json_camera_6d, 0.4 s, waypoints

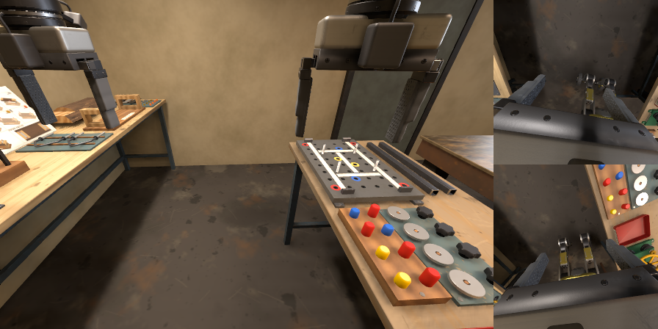R 134 -47 262, 0 86 52, 99 8 -13, 110. L -276 -76 319, 0 86 52, 99 8 -13, 110. Base. Head 9 31. Camera 1255, 0 -86 -52
{"right": {"position": [0.134, -0.047, 0.262], "rotation": [0.155, -0.511, 0.845, 0.988, 0.081, -0.132], "gripper": 0.110}, "left": {"position": [-0.276, -0.076, 0.319], "rotation": [0.155, -0.511, 0.845, 0.988, 0.080, -0.132], "gripper": 0.110}, "base": [0.000, 0.000, 0.000], "head": [0.156, 0.545]}

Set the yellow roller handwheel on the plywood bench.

{"right": {"position": [0.135, -0.047, 0.263], "rotation": [0.155, -0.511, 0.845, 0.988, 0.081, -0.132], "gripper": 0.110}, "left": {"position": [-0.275, -0.076, 0.320], "rotation": [0.155, -0.511, 0.846, 0.988, 0.081, -0.132], "gripper": 0.110}, "base": [0.000, 0.000, -0.093], "head": [0.155, 0.545]}
